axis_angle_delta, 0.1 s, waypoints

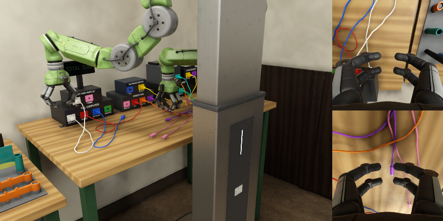R 286 -57 48, 0 0 -100, -99 -11 0, 24, tips 19 -20 131, 18 20 131, -18 20 131, -18 -20 130. L 403 415 145, 0 0 -100, 0 100 0, 27, tips 18 21 131, 18 -21 131, -18 -21 131, -18 21 131. Base. Camera -724 810 477, 73 -61 -31, -65 -76 -2

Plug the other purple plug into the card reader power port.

right position: -1.5 -0.4 -0.9; rotation: 0.34 0.93 0.12 0.2; thumb: 0.0 0.0 0.0; index: 0.0 0.1 0.0; middle: 0.0 0.0 0.0; ring: 0.0 0.0 0.0
left position: 0.0 0.1 0.0; rotation: -0.27 -0.60 0.75 0.4; gripper: 2.7; thumb: 0.0 0.1 0.0; index: 0.0 -0.1 0.0; middle: 0.0 -0.1 0.0; ring: 0.0 0.1 0.0
base: 0.0 0.1 0.0
